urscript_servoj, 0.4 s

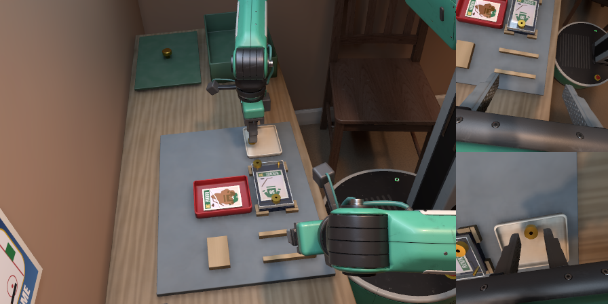R joints 68 15 -95 89 -112 79 81, 536 19 852, 0 0 -100, -6 -100 0, 32. L joints 23 72 -30 97 -70 80 -83, 494 425 976, -3 -61 -79, -100 6 -1, 90. Torso joints 727. Camera 680 830 1603, -7 -71 -70, -99 15 -6
servoj([1.1900, 0.2576, -1.6658, 1.5518, -1.9467, 1.3761, 1.4084]) # right
rq_move(180) # right
servoj([0.3982, 1.2648, -0.5175, 1.6923, -1.2152, 1.3895, -1.4513]) # left
rq_move(47) # left
set_torso([0.727])

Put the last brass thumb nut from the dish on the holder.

servoj([1.1825, 0.2528, -1.6689, 1.5385, -1.9522, 1.3688, 1.4054]) # right
